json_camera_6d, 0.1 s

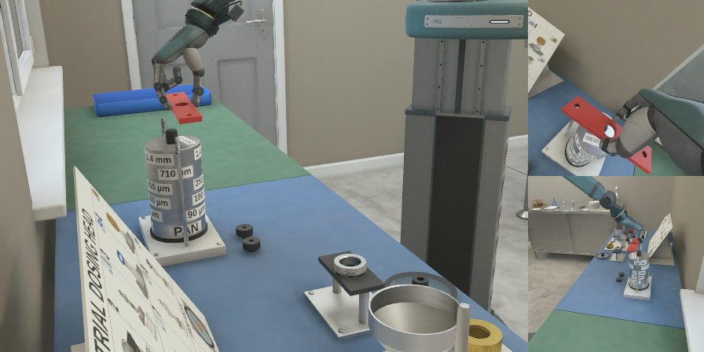R -154 -137 1071, 10 98 20, -95 16 -28, 22, tips 16 20 124, 15 70 125, 7 45 62. Base. Camera 494, -4 -94 -33
{"arm": {"position": [-0.154, -0.137, 1.071], "rotation": [0.303, 0.158, -0.940, -0.947, 0.155, -0.280], "gripper": 0.022, "thumb": [0.016, 0.020, 0.124], "index": [0.015, 0.070, 0.125], "middle": [0.007, 0.045, 0.062]}, "base": [0.000, 0.000, 0.000]}

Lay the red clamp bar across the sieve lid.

{"arm": {"position": [-0.173, -0.125, 1.062], "rotation": [0.304, 0.155, -0.940, -0.948, 0.148, -0.282], "gripper": 0.007, "thumb": [0.018, 0.037, 0.120], "index": [0.017, 0.053, 0.121], "middle": [0.007, 0.045, 0.062]}, "base": [0.000, 0.000, 0.000]}
